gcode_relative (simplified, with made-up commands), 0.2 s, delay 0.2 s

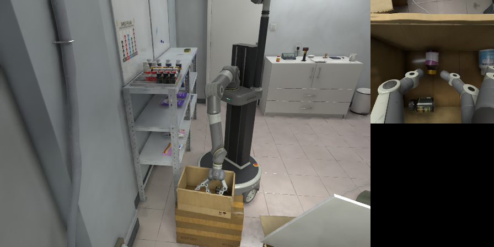R 521 349 484, 27 20 -94, 59 -80 0, 40, tips 0 -33 176, 30 124 157, 0 30 178, -30 123 158. Base. Camera 1325 1140 1577, -53 -72 -46, -80 60 -3

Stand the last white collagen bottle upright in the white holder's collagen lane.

G4 P0
